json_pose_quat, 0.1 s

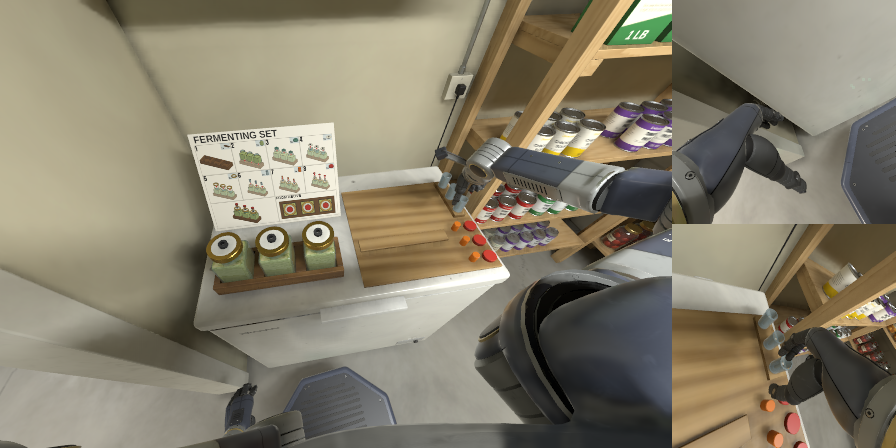R 523 -521 960, -1 0 -100, 68 -73 -1, 47, tips 15 16 125, 24 77 125, 6 78 125, -10 40 66, -21 39 60. L 171 236 521, 0 0 -100, -100 1 0, 96, tips 15 12 123, 21 -106 124, 4 -106 125, -13 -107 122, -28 -104 102. Base. Head -14 52. Camera 105 -21 1482, 60 -15 -79, -25 -97 0
{"right": {"position": [0.523, -0.521, 0.960], "rotation": [0.004, -0.930, -0.368, 0.006], "gripper": 0.047, "thumb": [0.015, 0.016, 0.125], "index": [0.024, 0.077, 0.125], "middle": [0.006, 0.078, 0.125], "ring": [-0.010, 0.040, 0.066], "little": [-0.021, 0.039, 0.060]}, "left": {"position": [0.171, 0.236, 0.521], "rotation": [0.002, -0.705, 0.710, 0.000], "gripper": 0.096, "thumb": [0.015, 0.012, 0.123], "index": [0.021, -0.106, 0.124], "middle": [0.004, -0.106, 0.125], "ring": [-0.013, -0.107, 0.122], "little": [-0.028, -0.104, 0.102]}, "base": [0.000, 0.000, 0.000], "head": [-0.250, 0.901]}

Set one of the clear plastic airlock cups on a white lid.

{"right": {"position": [0.528, -0.555, 0.952], "rotation": [0.002, -0.916, -0.400, 0.003], "index": [0.024, 0.077, 0.126]}, "left": {"rotation": [0.001, -0.705, 0.710, 0.000]}, "head": [-0.248, 0.900]}
